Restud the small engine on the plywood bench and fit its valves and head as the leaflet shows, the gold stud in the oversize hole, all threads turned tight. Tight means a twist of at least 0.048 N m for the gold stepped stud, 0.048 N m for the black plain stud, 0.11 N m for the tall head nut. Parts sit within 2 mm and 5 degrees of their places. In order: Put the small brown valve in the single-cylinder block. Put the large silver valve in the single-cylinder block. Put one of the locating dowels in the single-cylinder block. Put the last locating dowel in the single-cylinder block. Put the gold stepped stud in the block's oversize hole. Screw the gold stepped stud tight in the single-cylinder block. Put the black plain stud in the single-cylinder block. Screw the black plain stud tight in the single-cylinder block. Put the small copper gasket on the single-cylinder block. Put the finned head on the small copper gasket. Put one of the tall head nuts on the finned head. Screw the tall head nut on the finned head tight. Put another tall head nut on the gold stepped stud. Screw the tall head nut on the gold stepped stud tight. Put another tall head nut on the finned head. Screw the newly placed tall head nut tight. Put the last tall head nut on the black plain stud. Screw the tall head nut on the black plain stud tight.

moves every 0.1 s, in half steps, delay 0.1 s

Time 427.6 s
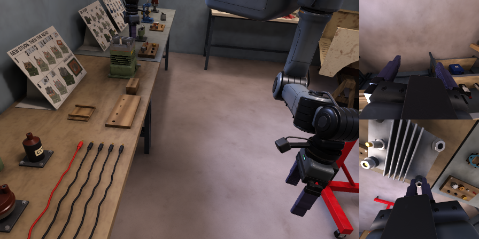C534 R442619631500600500465500594016e498504613 L583624352489599494474491404093e602592442

R498500499499584502500
R498500499499564502500
R498500499500556500500
R498500499500554500500
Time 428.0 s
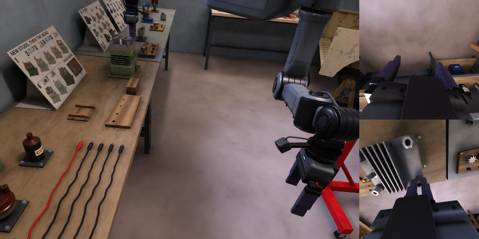C534 R442619631500600500519500598016e501509613 L583624352489599493474491404093e602592442

R498500499499554502500
R498500499499556502500
R498500499500556500500e513528499
R498500499500552500500
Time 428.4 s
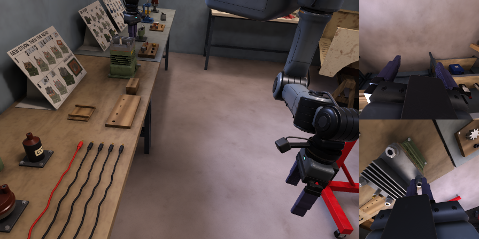C534 R442619631500600500557500582016e503514613 L583624352489599493474491404093e602592442

R498500499500532500500
hold
hold
R500500500499502502510
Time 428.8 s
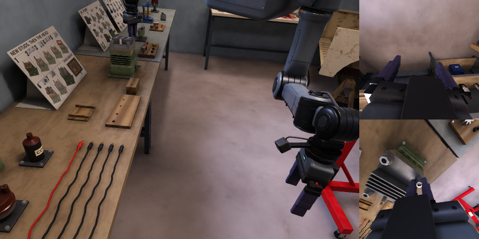C534 R441619631500600500568500574017e504515613 L583624352489599494474491404093e602592442

hold
R500500500500502500500
hold
hold
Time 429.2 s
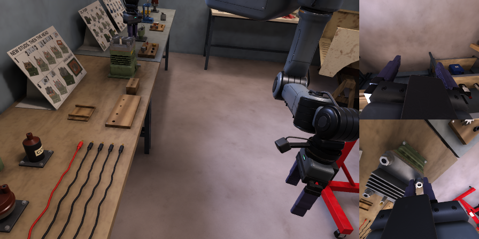C534 R441619631500600500568500573027e504515613 L583624352489599493474491404093e602592442

R500500500
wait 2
R500494500500488500500
R500486500500472500500
R495476503502458501500
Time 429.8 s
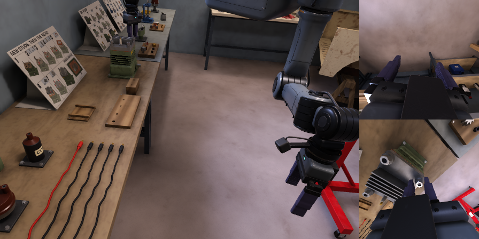C534 R441618631500600500563500577027e504513613 L583624352489599493474491404093e602592442

R492468506506446502500
R485462510511438505500
R477460515515432506540
R472460513521430508540
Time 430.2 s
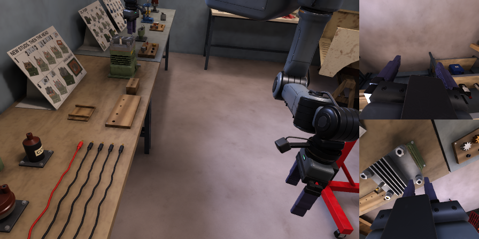C534 R439611632496600506525495597027e504504614 L583624352489599494474491404093e602592442

R468464510523428508540
R469470506524426504540
R471476501527426501540e501466496
R472480495527426499540e499470496
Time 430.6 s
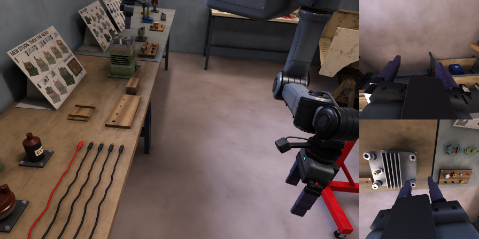C534 R432603635485597518469478593060e505495613 L583624352489599494474491404093e602592442

R477482492526424495527e491468494
R480484489527424491500
R481486485528426489500
R485490479530426489500
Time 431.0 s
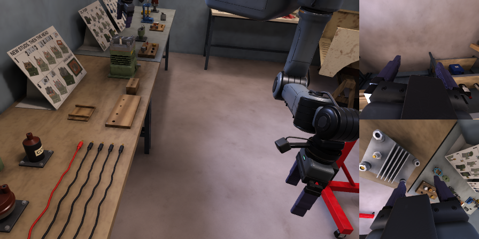C534 R427599632476593527423465554090e502487611 L583624352489599494474491404093e602592442

R490490477530426487500
R497492472533426484500e487468488
R500492469533428484500e489472489
R508492461534430482500e487468486
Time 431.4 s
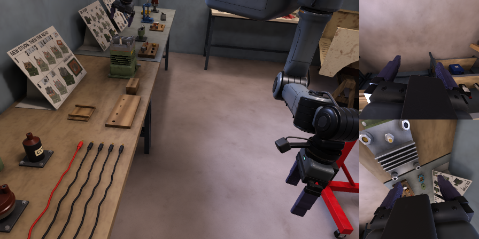C534 R425597626469589534405469494094e498480608 L582624352489599494474491404093e602592442

R518490457536432481500e486464484
R527490453534438482500e491468485
R533492453529448485500e497474489
R531494461522462489500
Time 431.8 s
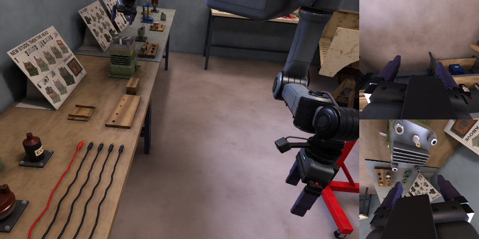C534 R430595616463584539419490443094e496473605 L582624352489599493474491404093e602592442

R524496471514476493500
R513498483507488496500
hold
R500500500
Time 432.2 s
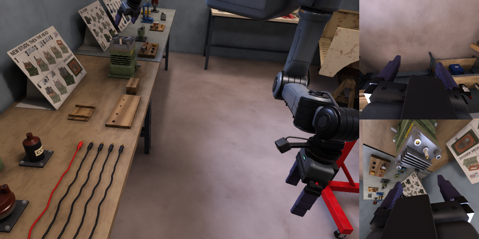C534 R434594611460582541429500430094e496471604 L583624352489599494474491404093e602592442

hold
hold
hold
hold
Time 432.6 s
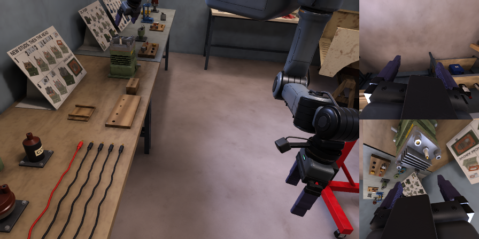C534 R434594611460582541429500430094e496471604 L583624352489599493474491404093e602592442

hold
hold
hold
hold
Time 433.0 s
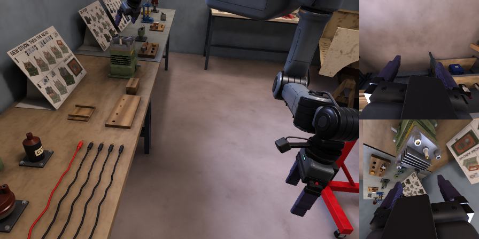C534 R434594611460582541429500430094e496471604 L583624352489599493474491404093e602592442

done
